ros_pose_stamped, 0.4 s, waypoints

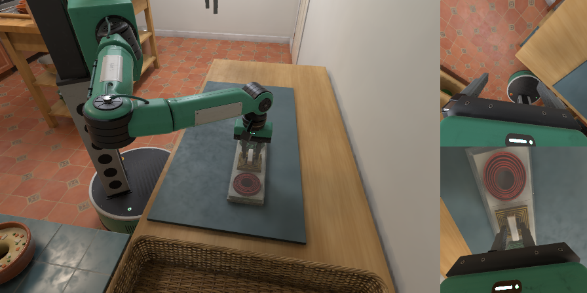R 373 -631 872, 0 0 -100, -84 54 0, 30. L 602 292 1080, 0 0 -100, 0 -100 0, 110. Base. Camera 42 -1161 1448, 29 69 -66, 92 -39 0
right_pose: {position: {x: 0.3725, y: -0.6311, z: 0.8721}, orientation: {x: 0.480, y: -0.877, z: 0.002, w: 0.001}}
right_gripper: {position: 0.0303}
left_pose: {position: {x: 0.6022, y: 0.2921, z: 1.0802}, orientation: {x: -1.000, y: 0.000, z: 0.001, w: 0.000}}
left_gripper: {position: 0.1100}
base: {forward: 0.0000, left: 0.0000, turn_left: 0.000}

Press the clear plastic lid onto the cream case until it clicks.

right_pose: {position: {x: 0.3582, y: -0.6226, z: 0.9169}, orientation: {x: 0.480, y: -0.877, z: 0.002, w: 0.001}}
left_pose: {position: {x: 0.6020, y: 0.2925, z: 1.0802}, orientation: {x: -1.000, y: 0.000, z: 0.001, w: -0.001}}
